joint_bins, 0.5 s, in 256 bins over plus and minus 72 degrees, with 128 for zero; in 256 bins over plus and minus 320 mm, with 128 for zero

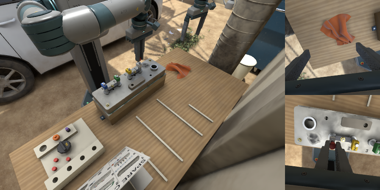R joints 102 11 -89 107 102 -90 97, 485 51 1037, -1 -1 -100, 0 -100 1, 16. L joints 101 68 -90 105 97 -99 27, 544 448 1040, 0 0 -100, -18 -98 0, 128. Torso joints 693. Base. Camera 918 -356 1482, -43 43 -79, 70 72 1

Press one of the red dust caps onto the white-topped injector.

126 128 126 129 125 129 128 0 128 128 128 128 128 128 128 254 128 128 128 128
